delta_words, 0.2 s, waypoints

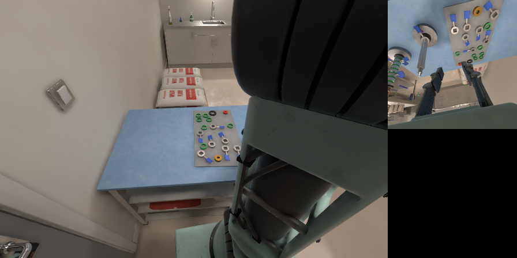R 299 372 458, -4 82 57, -100 1 -8, 54. Base. Camera 680, 0 70 71, 100 0 0

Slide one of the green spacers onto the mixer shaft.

R left 28 down 26 away 36 tipaway 0 B500500500
